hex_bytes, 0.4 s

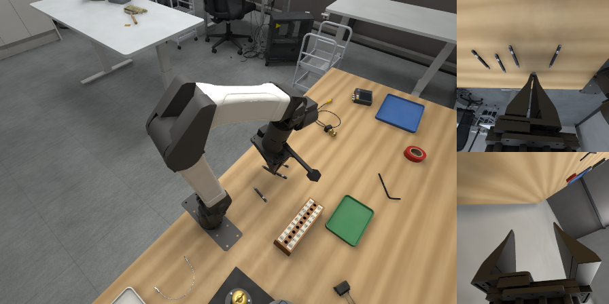R 515 531 13, 63 36 69, -59 -35 73, 75. L 133 557 401, -9 98 20, -83 4 -56, 5. Camera 1441, 0 76 65, 100 0 0

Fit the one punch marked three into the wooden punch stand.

8008008008008008000009AB8146A1813B8D77AFFF
